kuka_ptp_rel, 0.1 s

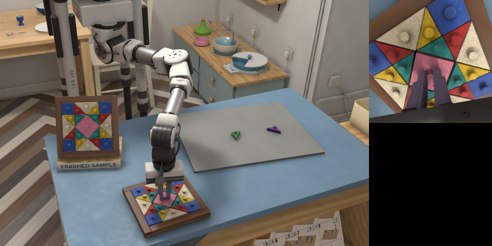R joints -32 97 104 68 78 81 -19, 875 -13 39, 0 1 -100, -26 -97 -1, 11. Torso joints 678. Base. Camera 1786 -343 936, -77 33 -54, 39 92 1

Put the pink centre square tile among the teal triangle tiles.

PTP_REL {A1 -0.03, A2 0.02, A3 -0.01, A4 0.06, A5 0.00, A6 0.00, A7 -0.02}
GRIP(25.7)
